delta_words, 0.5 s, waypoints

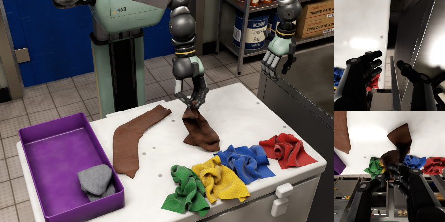R 74 743 1027, 13 95 -30, 89 2 46, 0, tips 0 -6 143, 23 5 144, 0 12 147, -23 5 145. L 392 778 1260, 1 100 1, 90 -1 43, 34, tips 0 26 145, 23 -25 147, 0 -25 147, -23 -25 147. Base. Camera 1780, 0 60 80, 100 0 0

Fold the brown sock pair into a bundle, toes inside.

R left 2 up 74 away 16 tipnear 8 ccw 4 tipright 2 close 1t500505498i500500500m500493498r500500500 L right 0 close 1t500500500i500500500m500500500r500500500 B500500500
